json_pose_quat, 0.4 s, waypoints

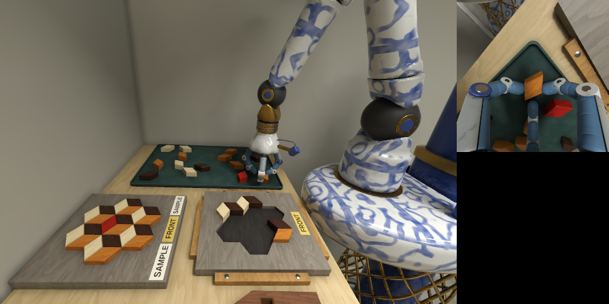R 328 -84 14, 0 -1 -100, 95 32 0, 30, tips 0 -23 133, 20 12 133, -20 11 132. Base. Camera 462 467 338, -5 -91 -41, -100 3 5
{"arm": {"position": [0.328, -0.084, 0.014], "rotation": [0.002, 0.584, 0.812, -0.003], "gripper": 0.030, "thumb": [0.000, -0.023, 0.133], "index": [0.020, 0.012, 0.133], "middle": [-0.020, 0.011, 0.132]}, "base": [0.000, 0.000, 0.000]}

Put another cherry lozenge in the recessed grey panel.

{"arm": {"position": [0.329, -0.085, 0.019], "gripper": 0.013, "thumb": [0.000, -0.021, 0.130], "index": [0.016, 0.008, 0.130], "middle": [-0.016, 0.009, 0.130]}}
